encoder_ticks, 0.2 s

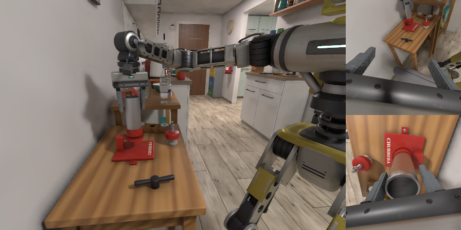R joints 73 59 -62 85 -100 102 -64, 482 -377 940, 1 0 -100, 100 -6 1, 63. L joints 20 57 20 124 -62 86 -51, 349 227 1117, 29 -85 -45, -91 -10 -40, 110. Torso joints 375. Base. Camera 609 168 1100, -44 -83 -33, -88 47 0
2882,2719,1343,3016,908,3213,1322,63,2278,2694,2281,3455,1343,3032,1467,110,375,0,0,2048

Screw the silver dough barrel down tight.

2888,2722,1334,3016,914,3209,1040,63,2278,2694,2281,3455,1343,3032,1467,110,375,0,0,2048
